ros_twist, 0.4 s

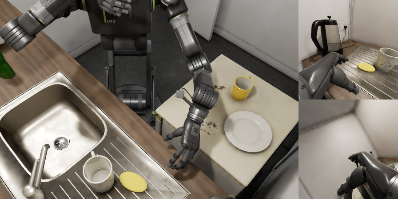R 314 76 1392, 20 97 -17, 92 -12 36, 96, tips 15 -12 123, 21 106 124, 4 106 125, -13 107 122, -28 104 102. L 683 203 1049, 22 -63 -75, -98 -13 -17, 95, tips 15 8 124, 21 -100 126, 4 -103 125, -13 -103 122, -28 -100 104. Camera 1062 135 1896, -58 0 -82, 0 100 0

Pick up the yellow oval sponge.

right_twist: {linear: {x: 0.000, y: -0.001, z: 0.000}, angular: {x: 0.00, y: 0.00, z: 0.00}}
right_gripper: {position: 0.096}
right_thumb: {thumb_x: 0.000, thumb_y: 0.000, thumb_z: 0.000}
right_index: {index_x: 0.000, index_y: 0.000, index_z: 0.000}
right_middle: {middle_x: 0.000, middle_y: 0.000, middle_z: 0.000}
right_ring: {ring_x: 0.000, ring_y: 0.000, ring_z: 0.000}
right_little: {little_x: 0.000, little_y: 0.000, little_z: 0.000}
left_twist: {linear: {x: 0.103, y: -0.202, z: -0.046}, angular: {x: 0.40, y: 0.09, z: -0.20}}
left_gripper: {position: 0.095}
left_thumb: {thumb_x: 0.000, thumb_y: 0.000, thumb_z: 0.000}
left_index: {index_x: 0.000, index_y: 0.000, index_z: 0.000}
left_middle: {middle_x: 0.000, middle_y: 0.000, middle_z: 0.000}
left_ring: {ring_x: 0.000, ring_y: 0.000, ring_z: 0.000}
left_little: {little_x: 0.000, little_y: 0.000, little_z: 0.000}
